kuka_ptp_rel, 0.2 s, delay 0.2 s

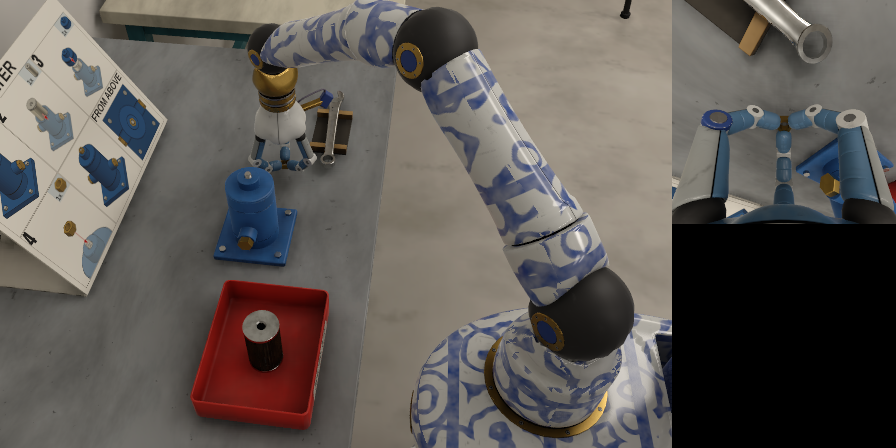R joints 49 51 12 72 -13 58 -132, 483 -391 24, -1 -2 -100, -14 99 -2, 12, tips 0 -13 132, 12 7 132, -12 7 132. Torso joints 528. Base. Camera 281 442 861, 8 -64 -76, -99 -13 0

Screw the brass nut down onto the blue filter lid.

PTP_REL {A1 0.00, A2 -0.07, A3 0.02, A4 -0.06, A5 0.01, A6 0.13, A7 -0.01}
GRIP(0.0)
